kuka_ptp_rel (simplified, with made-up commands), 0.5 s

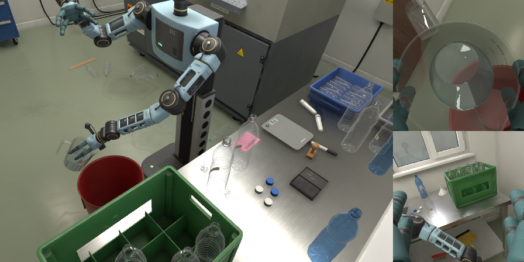R joints 41 38 -4 112 -72 69 -105, 479 -123 1358, 27 96 -7, 94 -28 -21, 112, tips 19 -66 131, 19 66 131, -19 66 131, -19 -66 131. L joints 50 5 -85 42 -102 17 -134, 596 -48 795, 46 -55 -70, -88 -40 -27, 112, tips 19 67 129, 19 -68 129, -19 -62 130, -19 62 130. Torso joints 794. Camera 930 939 1834, -56 -48 -68, -72 69 10

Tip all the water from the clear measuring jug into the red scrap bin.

R: PTP_REL {A1 -0.03, A2 0.00, A3 0.04, A4 -0.05, A5 0.04, A6 0.03, A7 -0.05}
L: PTP_REL {A1 -7.96, A2 6.31, A3 9.10, A4 11.25, A5 -22.47, A6 -8.05, A7 12.08}
L: GRIP(104.4)
